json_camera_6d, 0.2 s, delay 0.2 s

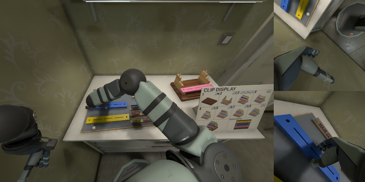R -220 102 682, 0 68 74, -10 -73 67, 40, tips 15 11 105, 18 64 106, 4 63 106, -11 76 103. L -316 257 280, -9 98 -16, 27 -13 -95, 81, tips 13 10 103, 18 -89 104, 3 -90 105, -11 -90 102. Base. Head -26 47. Camera 606, 0 -68 -73
{"right": {"position": [-0.220, 0.102, 0.682], "rotation": [-0.995, 0.075, -0.067, -0.101, -0.731, 0.675], "gripper": 0.040, "thumb": [0.015, 0.011, 0.105], "index": [0.018, 0.064, 0.106], "middle": [0.004, 0.063, 0.106], "ring": [-0.011, 0.076, 0.103]}, "left": {"position": [-0.316, 0.257, 0.280], "rotation": [0.958, 0.133, 0.256, 0.272, -0.127, -0.954], "gripper": 0.081, "thumb": [0.013, 0.010, 0.103], "index": [0.018, -0.089, 0.104], "middle": [0.003, -0.090, 0.105], "ring": [-0.011, -0.090, 0.102]}, "base": [0.000, 0.000, 0.000], "head": [-0.449, 0.821]}

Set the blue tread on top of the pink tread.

{"right": {"position": [-0.220, 0.080, 0.659], "rotation": [-0.995, 0.074, -0.067, -0.100, -0.732, 0.674], "gripper": 0.025, "thumb": [0.015, 0.021, 0.105], "index": [0.017, 0.060, 0.105], "middle": [0.004, 0.056, 0.104], "ring": [-0.011, 0.076, 0.103]}, "left": {"position": [-0.316, 0.257, 0.280], "rotation": [0.957, 0.133, 0.256, 0.273, -0.127, -0.954], "gripper": 0.081, "thumb": [0.013, 0.010, 0.103], "index": [0.018, -0.089, 0.104], "middle": [0.003, -0.089, 0.105], "ring": [-0.011, -0.090, 0.102]}, "base": [0.000, 0.000, 0.000], "head": [-0.449, 0.821]}
